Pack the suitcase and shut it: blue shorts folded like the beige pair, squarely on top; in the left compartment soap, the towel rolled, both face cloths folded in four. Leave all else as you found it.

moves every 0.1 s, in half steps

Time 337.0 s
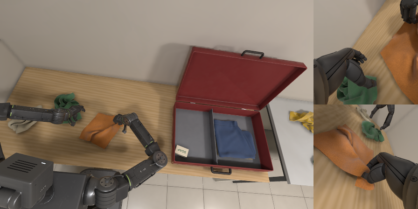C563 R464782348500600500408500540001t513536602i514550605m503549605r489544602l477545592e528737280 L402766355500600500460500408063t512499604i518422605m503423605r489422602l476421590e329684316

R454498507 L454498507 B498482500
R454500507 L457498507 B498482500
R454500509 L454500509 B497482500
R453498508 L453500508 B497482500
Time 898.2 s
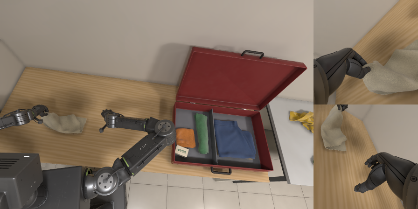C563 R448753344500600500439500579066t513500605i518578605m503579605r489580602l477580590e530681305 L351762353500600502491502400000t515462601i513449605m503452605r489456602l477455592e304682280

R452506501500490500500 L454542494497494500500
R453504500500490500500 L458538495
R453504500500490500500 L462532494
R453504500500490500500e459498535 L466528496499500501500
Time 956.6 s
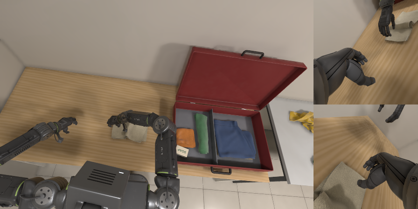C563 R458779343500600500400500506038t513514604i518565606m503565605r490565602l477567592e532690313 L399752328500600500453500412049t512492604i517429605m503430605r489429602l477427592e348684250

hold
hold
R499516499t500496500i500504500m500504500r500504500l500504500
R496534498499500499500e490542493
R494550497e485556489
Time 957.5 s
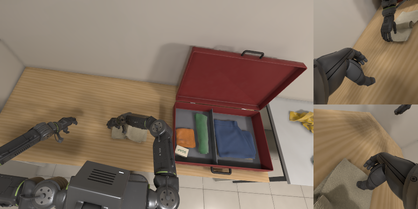C563 R457789343502600500400502506046t513510604i518569606m503569605r490569602l477570592e529700311 L399752329500600500452500412049t512492604i517429605m503430605r489429602l477427592e348684250

R501524499
R503518497
R501514499
R501510499
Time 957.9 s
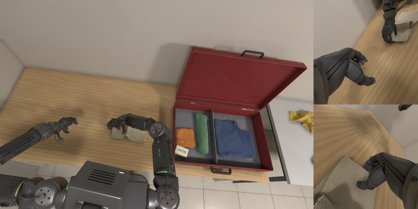C563 R457792343502600500400502506046t513510604i518569606m503569605r490569602l477570592e528703310 L399752328500600500453500412049t512492604i517429605m503430605r489429602l477427592e348684250

R500508497
hold
Rt500500501
hold
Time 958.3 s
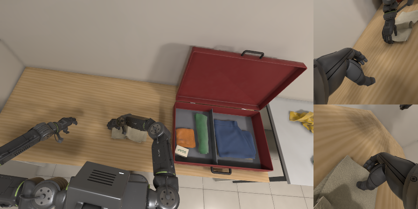C563 R457793343502600500400502506047t512509604i518569606m503569605r490569602l477570592e527703310 L399752328500600500452500412049t512492604i517429605m503430605r489429602l477427592e348683250

hold
hold
R506506497500500500500t500503500i500497500m500497500r500497500l500498500
R509506498t500505500i500498500m500499500r500494500l500494500
R511506498t501515498i500492499m500496499
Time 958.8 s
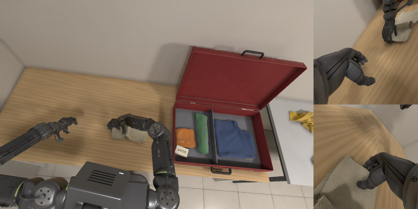C563 R457793343503600500400503506043t513511605i518567606m503567605r490566602l477567592e527703310 L399752328500600500452500412049t512492604i517429605m503430605r489429602l477427592e348683250

R511504498500500500500t500504500i500496500m500496500l500497500
R511504498t500504500i500495500m500495500r500496500l500497500
R510504496t500497500i500496500r500495500l500496500
R510504496i500495500m500496500r500495500l500496500
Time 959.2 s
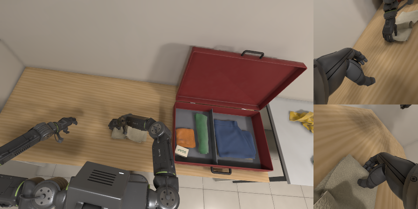C563 R459793343503600500400503506032t513516604i518560605m503562605r490560602l477562592e528703310 L399752328500600500452500412049t512492604i517429605m503430605r489429602l477427592e348684250

R510504496i500495500m500496500r500495500l500495500
R513504496i500496500m500496500r500496500l500495500
R514504498i500495500m500496500r500495500l500495500
R514504498i500495500m500496500r500496500l500495500
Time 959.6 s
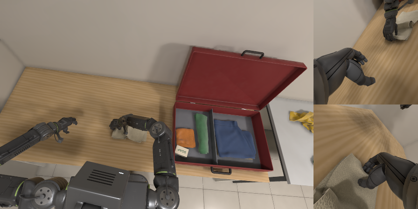C563 R460793343503600500400503506027t513517603i518555605m503557605r490555602l476557592e529702311 L399752328500600500453500412049t512492604i517429605m503430605r489429602l477427592e348684250

R514502498i500495500m500496500r500495500l500494500
R513502496i500494500m500496500r500494500l500494500
R513502496t500496501i500494500m500496500l500494500
Ri500494500m500496500r500494500l501494500
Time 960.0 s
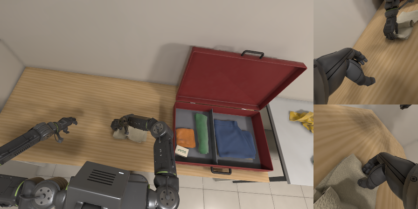C563 R461793343503600500400503506023t512515604i518549606m503553605r490549602l476550592e531702311 L399752328500600500453500412049t512492604i517429605m503430605r489429602l477427592e348684250

Ri500493500m500495501r500494500l501494500
Ri500493499m500495500r500494500l500494500
R504504499i500492498m500495500r500494500l500494500
Ri500492497m500494499r500494500l500495500
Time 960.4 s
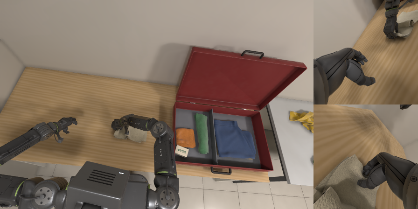C563 R461793343503600500400503506018t512514604i518543605m503547605r489542603l476543592e531702311 L399752328500600500453500412049t512492604i517429605m503430605r489429602l477427592e348684250

Ri500494498m500495500
Rm500495500
Rm500495500
Rm500494499
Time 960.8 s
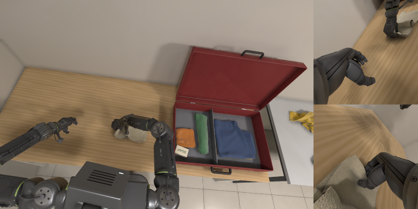C563 R461793343503600500400503506014t512514604i518539604m503542606r490538603l477540592e531702311 L399752328500600500453500412049t512492604i517429605m503430605r489429602l477427592e348683250

Rt501515498i499498499m500497498
Rt502528493i498491496m500495496
Rt504538486i498486492m501493495
Rt504534487i498486492m501492496
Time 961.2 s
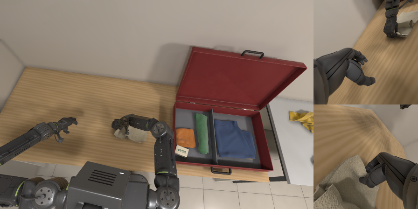C563 R462793343503600500400503506002t512524603i517537604m503539604r489539603l477540592e531702311 L399752328500600500452500412049t512492604i517429605m503430605r489429602l477427592e348683250

Ri499485492
Rm501491496
Rt504531486i498484491m501490495
Rt504532486
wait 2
Rt505533486
hold
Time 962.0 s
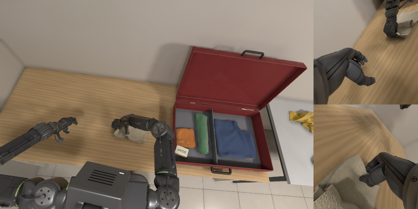C563 R462793343503600500400503506000t512525604i517538604m503539605r489539603l477540592e531702311 L399752328500600500452500412049t512492604i517429605m503430605r489429602l477427592e348684250

R503500497
R503498497t504532485
R501494499
R501490499
R501486499e508498500
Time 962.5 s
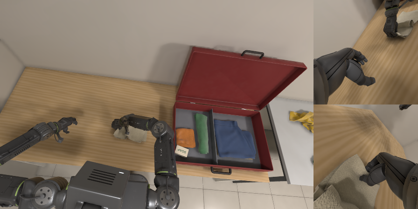C563 R462792343503600500400503506000t512526604i517538604m503539605r489539603l477540592e532701311 L399752329500600500453500412049t512492604i517429605m503430605r489429602l477427592e348684250

R503480497e514496501
R507474496e518488502
R510468496500500503500e520480504
R513464496e521474505
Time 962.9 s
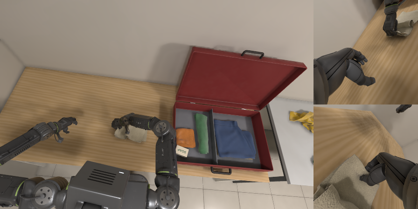C563 R462789343503600500400503506000t512527604i517538604m503539605r489539603l477540592e534699311 L399752329500600500453500412049t512492604i517429605m503430605r489429602l477427592e348684250

R514464498
R514464498500500503500
R514464498
R514464498500500503500
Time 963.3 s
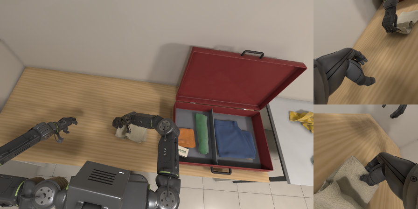C563 R464783343501600500400501506000t512527604i517538604m503539605r489539603l477540592e538694312 L399752328500600500452500412049t512492604i517429605m503430605r489429602l477427592e348684250

R513466496
R510476496
hold
hold
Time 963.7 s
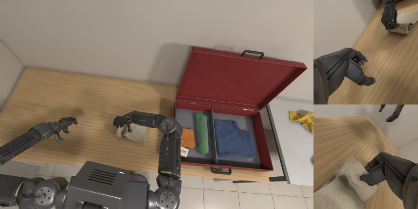C563 R466779343500600500400500506000t512527604i517538604m503539605r489539603l477540592e540691312 L399752328500600500452500412049t512492604i517429605m503430605r489429602l477427592e348684250

hold
R501496499
R507486499
R514474498
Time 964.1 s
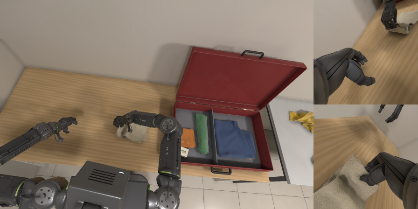C563 R466778343500600500400500506000t512527604i517538604m503539605r489539603l477540592e541690312 L399752329500600500453500412049t512492604i517429605m503430605r489429602l477427592e348684250

R519466497
R521462497
R521460497
R521460497
